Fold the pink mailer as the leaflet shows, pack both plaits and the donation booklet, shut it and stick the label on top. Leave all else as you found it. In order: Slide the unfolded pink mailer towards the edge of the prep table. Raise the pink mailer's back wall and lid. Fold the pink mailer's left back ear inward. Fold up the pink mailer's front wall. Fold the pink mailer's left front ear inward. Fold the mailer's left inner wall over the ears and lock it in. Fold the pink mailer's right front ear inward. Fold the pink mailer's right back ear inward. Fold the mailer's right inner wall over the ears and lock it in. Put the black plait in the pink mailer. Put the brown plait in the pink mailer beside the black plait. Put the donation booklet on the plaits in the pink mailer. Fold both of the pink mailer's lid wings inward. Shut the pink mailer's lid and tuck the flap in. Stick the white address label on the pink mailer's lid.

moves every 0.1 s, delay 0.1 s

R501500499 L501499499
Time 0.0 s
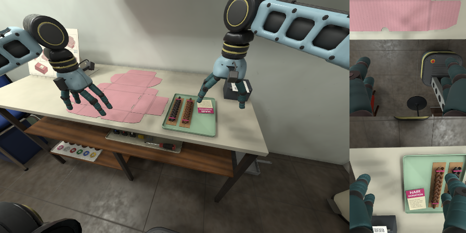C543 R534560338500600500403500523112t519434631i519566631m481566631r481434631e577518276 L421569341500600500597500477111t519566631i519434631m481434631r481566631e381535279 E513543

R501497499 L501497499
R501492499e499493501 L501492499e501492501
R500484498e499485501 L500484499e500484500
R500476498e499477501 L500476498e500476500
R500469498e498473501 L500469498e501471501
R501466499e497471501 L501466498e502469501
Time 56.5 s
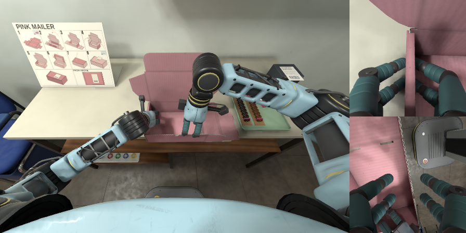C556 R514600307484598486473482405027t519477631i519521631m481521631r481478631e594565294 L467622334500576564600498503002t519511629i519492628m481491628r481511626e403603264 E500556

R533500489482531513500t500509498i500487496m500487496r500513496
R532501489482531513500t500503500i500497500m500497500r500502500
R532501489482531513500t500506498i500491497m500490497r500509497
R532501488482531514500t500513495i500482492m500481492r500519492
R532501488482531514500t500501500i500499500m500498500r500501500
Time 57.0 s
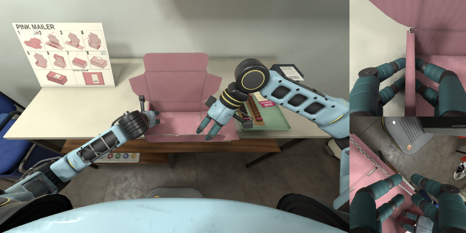C556 R525600302459588476444455430008t519486630i519511629m481511629r481488629e613565274 L467622334500576564600498503002t519511629i519492628m481491628r481511626e403603264 E500556

R532502488482531514500t500496502i500508503m500508503r500493503
R531504488483531514500
R529508488484530515500
R525515488485529517500
R521525488488529520500
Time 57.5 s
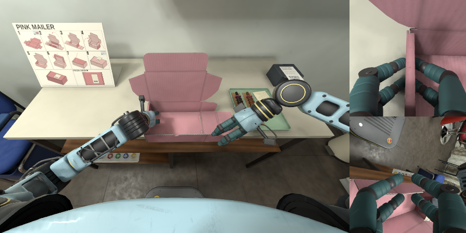C556 R538602296429568482436427476013t519485631i519515631m481515631r481486631e624552248 L467622334500576565600498503002t519511629i519492628m481491628r481511626e403603264 E500556

R517535492492529522500
R514544498495529521500
R513544510497527514500
R512535528498522503500 L502508501501500499500
R506522543499514494500
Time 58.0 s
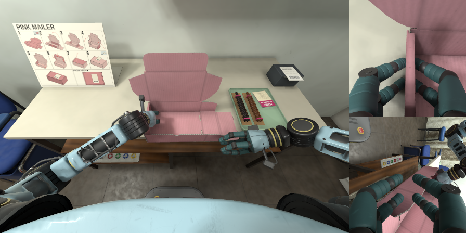C556 R543615297412548506453412503013t519485631i519515631m481515631r481485631e624547241 L467622335500576564600498503002t519511629i519492628m481491628r481511626e403603265 E500556

R496510552499504490500
R485503554500494491500
R474500549500487493500
R465500540500482496500e481543554
R458500529500480497500 Le497499499
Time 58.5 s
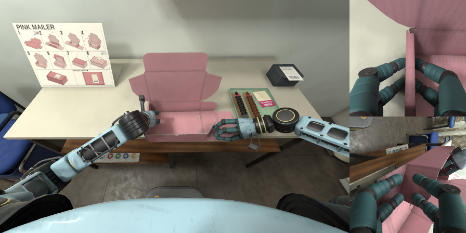C556 R539619316417556504444417503014t519485631i519515631m481515631r481485631e621563256 L467622335499577564600498503002t519511629i519492628m481491628r481511626e403603265 E500556

R455500518500480499500
R455500506500481499500
R459500495500483500500
R466500485501486500500i500502501
R475500482501489500500
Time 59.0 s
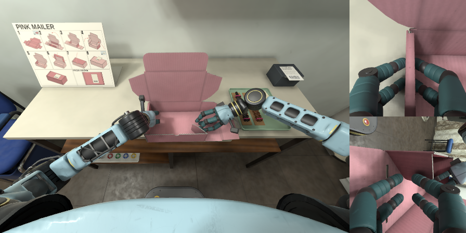C556 R522619320420557481444418487012t519485631i519514630m481515631r481485631e611572273 L467622334500577564600498503002t519511629i519492628m481491628r481511626e402602265 E500556

R486500487
Ri500502501
R498500498i500502501
hold
Ri500502501
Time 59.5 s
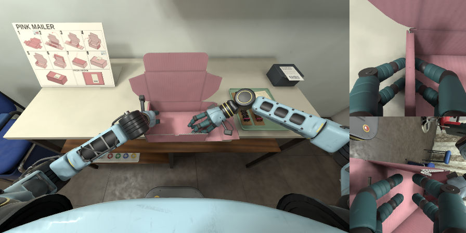C556 R517619316422557476445418482013t519485631i519515631m481515631r481485631e610573274 L467622334500577564600498503002t519511629i519492628m481491628r481511626e402602265 E500556

hold
hold
R500501501
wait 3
R523498509500510501500
R546496517499520503500
R565493522499528507500i500500499
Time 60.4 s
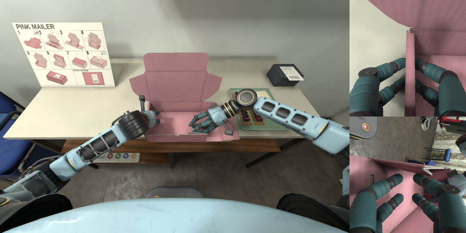C556 R523619319419556483445417488015t519485631i519516632m481515631r481485631e613572270 L467622334500577564600498503002t519511629i519492628m481491628r481511626e403602265 E500556

R571493522499530510500
R569494528500528512500i500499499
R564496537501526512500i500499500
R553500550501522510500e501499497
R542503560501518508500
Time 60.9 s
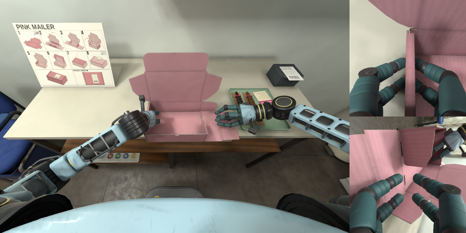C556 R549616333411543516458410507014t519485631i519515631m481515631r481485631e620565257 L467622335500576564600498503002t519511629i519492628m481491628r481511626e402602265 E500556

R525505567501514504500
R507505568500512500500
R481505557498509493500
R461504537496506488500
R456503502496500486500e496491515
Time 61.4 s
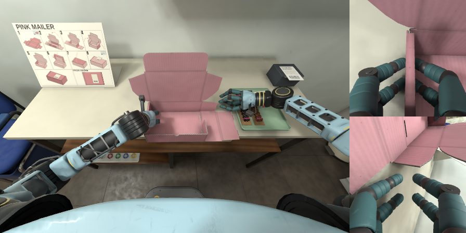C556 R549619357416547528456412516014t519485631i519515631m481515631r481485631e612572270 L467622334500577564600498503002t519511629i519492628m481491628r481511626e402602265 E500556

R462503469497494486500e508483496
R470502446498490490500e514482484
R473501440498487493500
R467501449499488497500
R460501463499491499500
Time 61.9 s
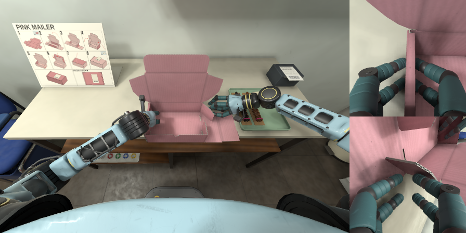C556 R537620340420557517444418512013t519485631i519514631m481515631r481485631e616566266 L467622334500577564600498502002t519511629i519492628m481491628r481511626e402602265 E500556

R456500480
R456500492500499500500
R458500502500503500500
R463500507500506500500
R474499507m500504501
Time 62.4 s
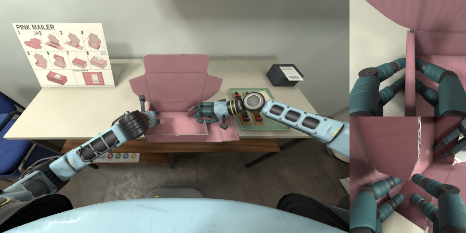C556 R520620335420558517444418511013t519485631i519515631m481513630r481485631e613569271 L467622334500577564600498502002t519511629i519492628m481491628r481511626e402602265 E500556

Rm500504501e496498509
hold
hold
R500500501m500502501
hold
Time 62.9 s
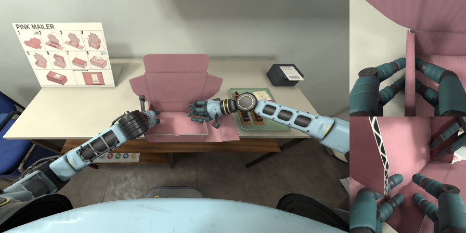C556 R517619336420557519444418513013t519485631i519515631m481516631r481485631e612568273 L467622334500577564600498502002t519511629i519492628m481491628r481511626e402602265 E500556

R512499498500499501500
R534496492500496503500
R554492487501496508500
R565488484503498516500m500499500
R559487485505501518500t500498500i500502500m500501500r500498500
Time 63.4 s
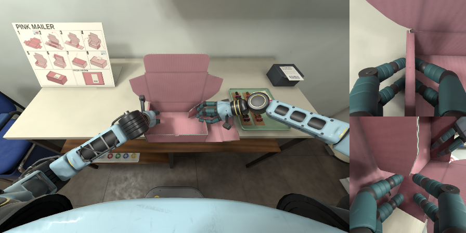C556 R531617333416551516450414510013t519485631i519515631m481517632r481485631e617566263 L467622334500577564600498502002t519511629i519492628m481491628r481511626e402602265 E500556

R543489487504503515500
R527493489503503511500m500500499
R517497489502502508500
R514498489502502506500
R513498489501502505500
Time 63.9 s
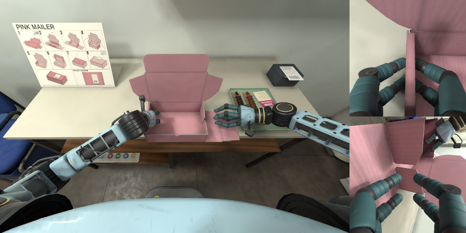C556 R544614327409535522466406508017t519483631i519517631m481516631r481483631e621562253 L467622334500577564600498502002t519511629i519492628m481491628r481511626e402602265 E500556

R512498489501502506500
R512498489501502506500
R511499488501502505500t500497500i500503500m500503500r500497500
R510500485501503504500
R508502482501502503500
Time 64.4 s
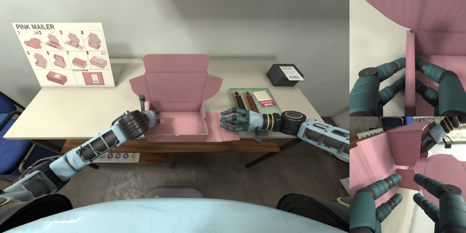C556 R549613322407528526473404507022t519481631i519519631m481519631r481481631e623560247 L467622334500577564600498502002t519511629i519492628m481491628r481511626e402602265 E500556

R508503480501503503500
R508503480501503503500
R508502480501503503500
R508502479501503503500t500497500i500503500m500503500r500497500
R511502468501504504500m500504500e488523447
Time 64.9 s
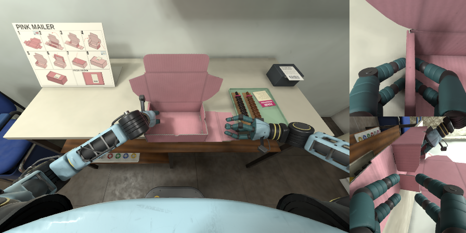C556 R552614315407524529477403507024t519480631i519520631m481520631r481480631e623562236 L467622335500577564600498502002t519511629i519492628m481491628r481511626e402602265 E500556

R517504453502506506500m500503500e475532424
R522512443502507506500t500495500i500506500m500506500r500494500e462537414
R523522441502508506500t500497500i500503500m500503500r500497500e451537420
R519539454501506504500t500491500i500509500m500509500r500491500e451541445
R513554472t500498500i500503500m500503500r500497500e455548474
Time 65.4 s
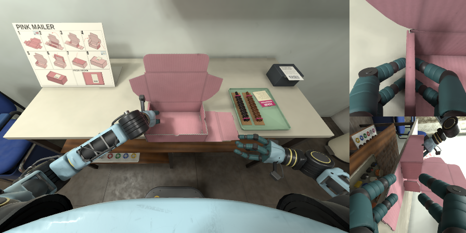C556 R561620295409516539485401506036t519473631i519526631m481526631r481474631e608576205 L467622335500576564600498502002t519511629i519492628m481491628r481511626e402602266 E500556

R508566487t500490500i500510500m500510500r500490500e467548500
R505571496499499499500t500498500i500503500m500503500r500497500
R502561507498499498500t500492500i500509500m500509500r500491500
R501545520498499496500m500506500r500494500
R499526531498500496500t500495500
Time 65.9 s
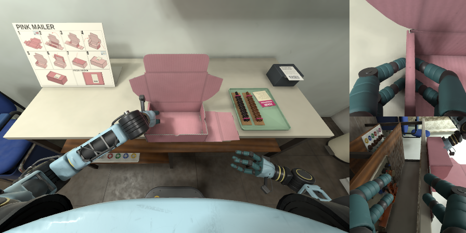C556 R563646294409517539485401506057t519463631i519536631m481537631r481464631e598593210 L467622335500576564600498502002t519511629i519492628m481491628r481511626e402602265 E500556

R498510538498500495500
R498502532
R499499520
hold
hold
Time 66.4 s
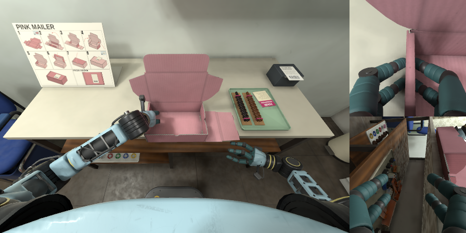C556 R563647304410520539481402508060t519462631i519538631m481538631r481462631e599597218 L467622335500576564600498502002t519511629i519492628m481491628r481511626e402602265 E500556

hold
hold
R498481500499499498500e511486494
R497462501498497495500
R494447501497491492500
R493444502496486489500
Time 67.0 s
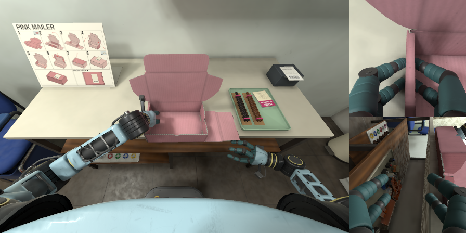C556 R563640304410524537477403509060t519462631i519538631m481538631r481462631e604591216 L467622335500576564600498502002t519511629i519492628m481491628r481511626e402602265 E500556

R492449504496480487500
R491455505497476487500e533466535
R490461507498473487500
R489466507499471488500
R488470508500471490500
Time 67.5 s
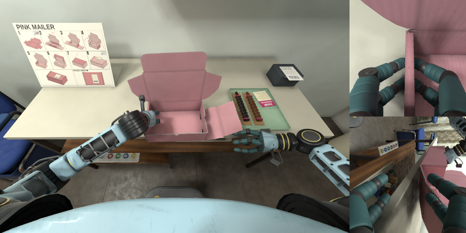C556 R559620305410543504457410501060t519462631i519538631m481537631r481462631e617577230 L467622335501577564600497502002t519511629i519492628m481492628r481511626e402602265 E500556

R488473511500473491500
R487477519500477494500
R485481530500483496500m500503501
R482485541500493500500
R478489546500502504500t500498500i500502500m500505500r500498500
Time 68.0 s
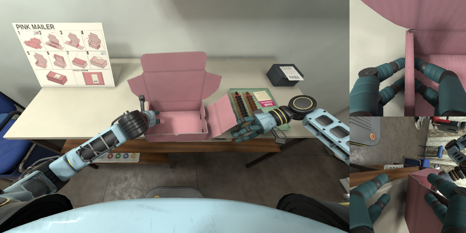C556 R553611313417550477451414487060t519462631i519538631m481537631r481462631e616579251 L467622335500577564600497502002t519511629i519492628m481492628r481511626e402602265 E500556

R475493540499512507500m500505500
R471496531500520510500m500506500r500498500
R470498521502526511500m500505500
R469498515504528511500
R469497512507529509500
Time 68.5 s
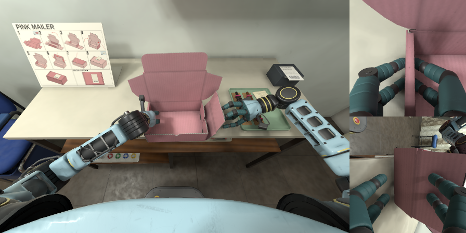C556 R542609326408539499461408498063t519460631i519540631m481541631r481461631e611587252 L467622334500577564600498503002t519511629i519492628m481492628r481511626e402602265 E500556

R469496510509527506500
R478496507507520503500m500499500e503500478
R488497504m500498500e503498488
R495498502502505501500
Ri500501500m500498500
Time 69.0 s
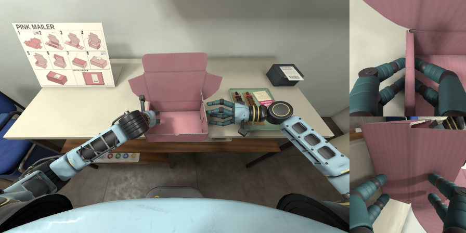C556 R534608329409534525465406500063t519460631i519539631m481542631r481460631e612587244 L467622335500577564600498503002t519511629i519492628m481492628r481511626e402602265 E500556

Ri500502500
R499500501
R495500502501504496500m500499500
R487500505503509489500
R481500506506512482500t500501500i500499500m500499500r500501500
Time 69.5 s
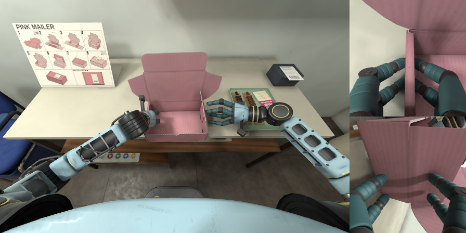C556 R533608329410535528464407500063t519460631i519540631m481540631r481460631e613586244 L467622335500577564600498503002t519511629i519492628m481492628r481511626e402602265 E500556

R482500506507511477500i500499500m500499500
R485502504507510475500t500503500i500496500m500496500r500504500
R488504503507509474500t500501500i500499500m500499500r500501500
R490508502508510474500t500503500i500496500m500497500r500504500
R491511502510510474500t499500500i500499500m500499500r500499500
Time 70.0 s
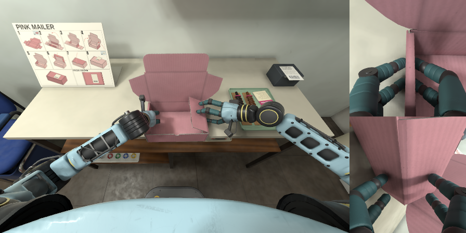C556 R527610331433560545433426498060t519462631i519539631m481538631r481463631e616580251 L467622335500577564600498503002t519511629i519492628m481492628r481511626e402602265 E500556

R493513501511510475500t500504500i500494500m500495500r500506500
R494515500511509476500t500506500i500491500m500491499r500509499
R495515499510508476500i500490500m500491499r500510499
R496514499507506476500t500507499i500490499m500491499r500509499
R496512500505504476500t500507499i500491499m500493499r500507499
